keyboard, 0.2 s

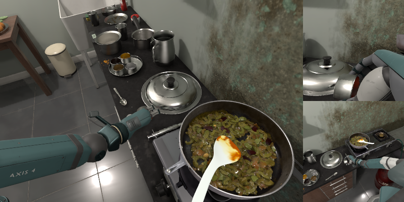R -74 513 395, 11 71 70, 92 -33 19, 50, tips 15 12 124, 22 76 126, 4 77 126. Camera 589, -7 74 66, 100 10 0

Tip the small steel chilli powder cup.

> l1 x15
